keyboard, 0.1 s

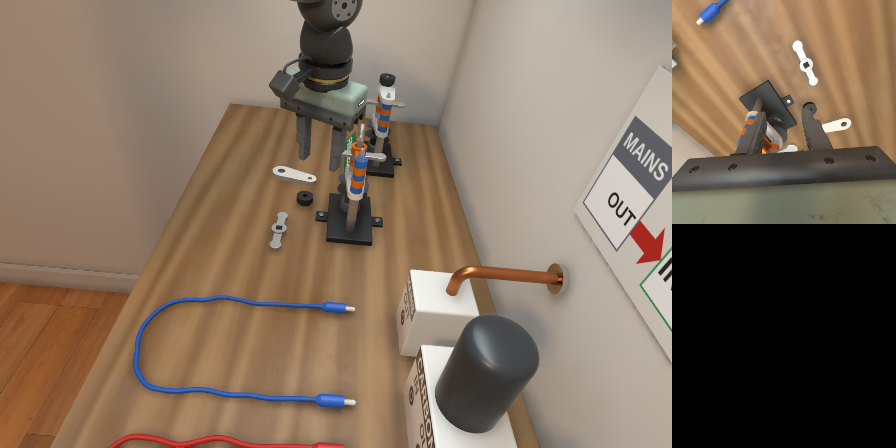R 10 337 554, 2 100 6, -89 -1 46, 42. Base. Camera 493, 7 64 76, 99 -10 0

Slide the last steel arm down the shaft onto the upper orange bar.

> a12 f23 s1 i1 q5
